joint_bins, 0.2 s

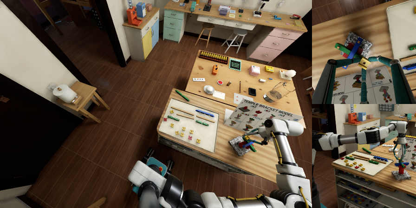R joints 114 60 -108 78 99 -89 -36, 640 -517 148, 1 2 -100, 62 79 2, 30, tips 0 -19 198, 20 11 199, -19 11 199. Torso joints 259. Base. Camera 138 22 1005, 41 25 -88, 50 -87 -1

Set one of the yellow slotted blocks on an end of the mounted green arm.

127 128 128 128 128 129 128 22 128 128 128 128 128 128 128 128 128 128 128 128 128
